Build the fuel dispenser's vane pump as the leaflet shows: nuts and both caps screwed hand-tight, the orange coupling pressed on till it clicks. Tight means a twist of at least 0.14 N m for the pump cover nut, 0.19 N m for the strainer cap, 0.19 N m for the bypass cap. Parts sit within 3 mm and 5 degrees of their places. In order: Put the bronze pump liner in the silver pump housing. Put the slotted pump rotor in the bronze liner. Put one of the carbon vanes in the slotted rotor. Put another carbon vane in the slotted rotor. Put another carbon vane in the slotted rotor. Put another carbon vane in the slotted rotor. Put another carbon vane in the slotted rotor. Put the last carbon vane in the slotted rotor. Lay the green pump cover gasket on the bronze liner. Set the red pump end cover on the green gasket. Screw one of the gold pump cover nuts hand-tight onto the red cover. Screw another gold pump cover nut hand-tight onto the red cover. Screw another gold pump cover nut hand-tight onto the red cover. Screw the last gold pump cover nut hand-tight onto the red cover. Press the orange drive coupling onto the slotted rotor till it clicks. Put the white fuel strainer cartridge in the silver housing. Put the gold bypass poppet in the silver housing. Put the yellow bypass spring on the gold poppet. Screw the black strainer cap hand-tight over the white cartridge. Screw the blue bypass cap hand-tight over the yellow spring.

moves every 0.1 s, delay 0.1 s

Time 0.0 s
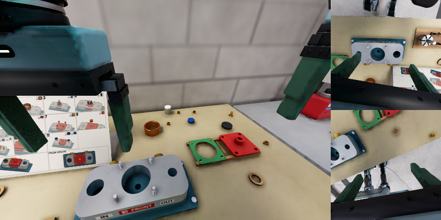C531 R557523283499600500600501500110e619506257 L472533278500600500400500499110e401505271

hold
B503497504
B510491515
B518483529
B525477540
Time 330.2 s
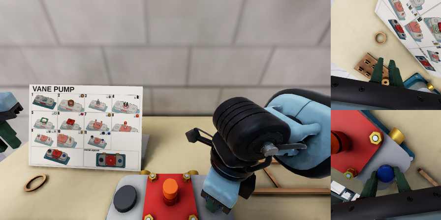C531 R530583283500600499566501575037e606540283 L403560300500600500586500551014e362533242

R500500499500553500500
R500500499500554500500e500491498
R500500499500554500500
R500500499500553500500e499491498
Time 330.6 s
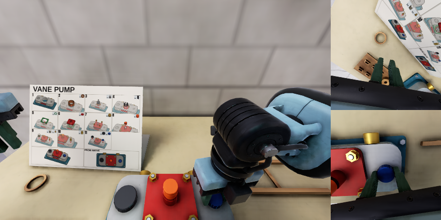C531 R530584283499600499600501506037e606537282 L403560300500600500586500551014e362534242

R500500499499553500500
R500500499499554500500e499488497
R500500499500553500500
R500500499500552500500
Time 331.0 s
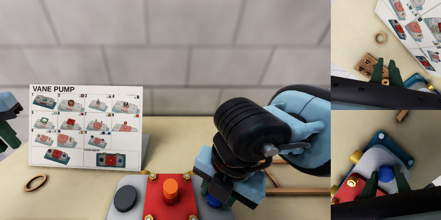C531 R530583283499600499573500432037e607532281 L403560300500600500586500551014e362533242

R500500499499553500500
R500500499499553500500e500489497
R500499499499553500500
R500499499499553500500
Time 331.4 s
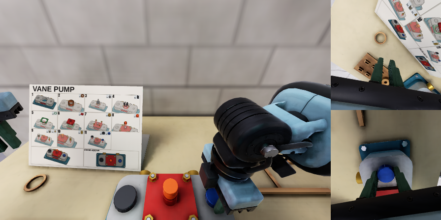C531 R530583283499600500502500400037e607529280 L403560300500600500586500551014e362533242

R500499499499553500500e499490497
R500499499499553500500
R500499499499553500500
R501499499499553500500e498491497
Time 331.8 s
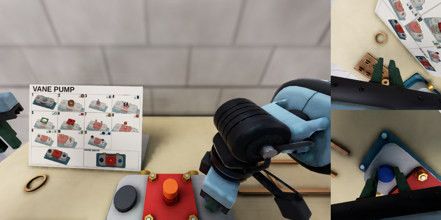C531 R530583283499600500429500430037e607524279 L403560300500600500586500551014e362534242

R501499499499552500500
R501499499499552500500e499489496
R501499499499553500500
R501499499499553500500e499488495
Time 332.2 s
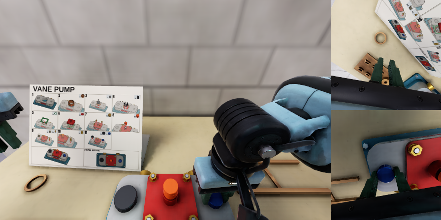C531 R530584283500600500400500502037e606520277 L403560300500600500586500551014e362534242

R501499500500553500500
R501499500500554500500
R501499500500551500500e499488495
R501499500500533500500
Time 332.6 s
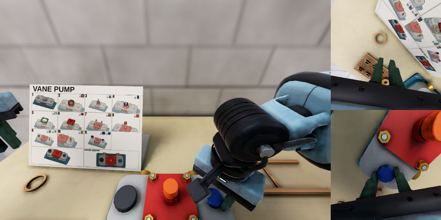C531 R530583283500600499432500574037e605516276 L403560300500600500586500551014e362533242

hold
hold
R501499500500500500500
hold
R501499500500500500510
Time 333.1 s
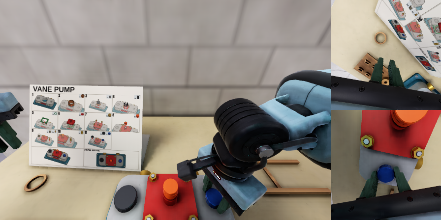C531 R529584283499600499457500590037e605513275 L403560300500600500586500551014e362534242

R501499500500499500509
hold
hold
R499500500500498500500
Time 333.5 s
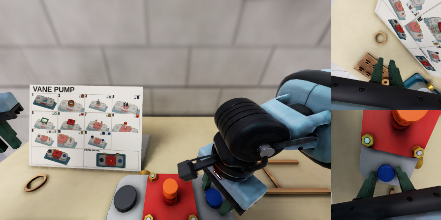C531 R530583283500600499456500590046e605513275 L403560300500600500586500551014e362534242

R500500500500480500500
R500500500500458500500
R500500500500448500500e503510504
R500500500500446501500
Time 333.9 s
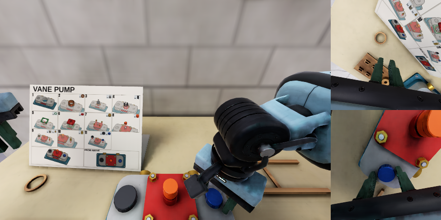C531 R530583283500600499423500564046e605516276 L403560300500600500586500551014e362534242

R500500500500446500500
R500500500500446500500e501511504
R499500500500446500500
R500500500500446500500e501509503
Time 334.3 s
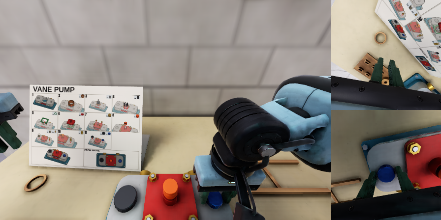C531 R530583283500600499401499487046e606521277 L403560300500600500586500551014e362534242

R500500500500446501500
R500500500500446501500
R500500500500446500500e500508503
R500500500500445500500
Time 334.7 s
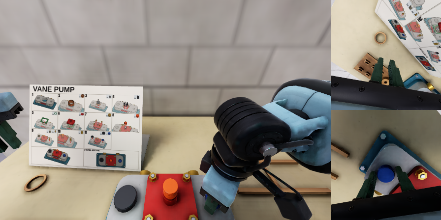C531 R530583283499600499442499419046e607526279 L403560300500600500586500551014e362534242

R499500500500446500500
R500501500500446501500e500509502
R500500500500446501500
R500500500501446500500
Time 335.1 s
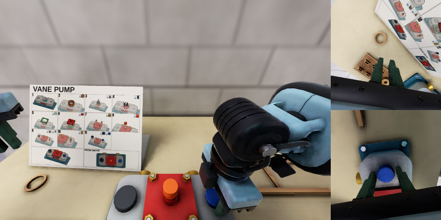C531 R530583283499600499521499402046e607529280 L403560300500600500586500551014e362534242

R500500500501446500500e499507502
R499500500500448500500
R500500500500467500500
R500500500500488500500
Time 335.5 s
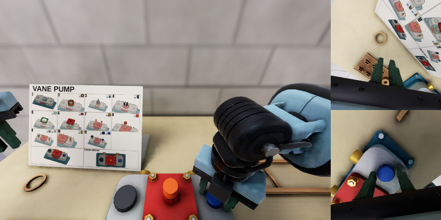C531 R530583283499600500583500444046e607533281 L403560300500600500586500551014e362533242

hold
R500500500500500500460
R500500500500500500460
R500500500500500500460
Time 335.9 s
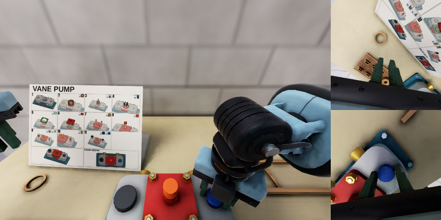C531 R530583283499600500586501448038e607534281 L403560300500600500586500551014e362533242

hold
R500500500500502500500
R500500500499519500500
R500500500499538500500e500492498
R500500500500547500500
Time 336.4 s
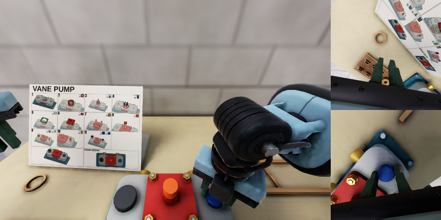C531 R530583283499600499579500438037e607533281 L403560300500600500586500551014e362533242

R500500500500548500500
R500500500499548500500e499492498
R500500500499548500500
R501500499499549500500
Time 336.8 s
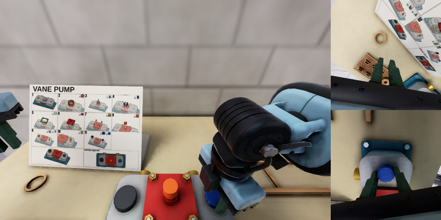C531 R529583283499600500519500402037e607530280 L403560300500600500586500551014e362534242

R501500499499549500500e499491497
R501500499499548500500
R501500499499548500500
R501500499499549500500e498490497
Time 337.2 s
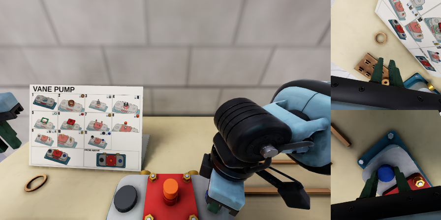C531 R530583283499600500447500415037e607526279 L403560300500600500586500551014e362534242

R501500499499549500500
R501500499499549500500
R501500499499548500500e499489496
R501500499499548500500
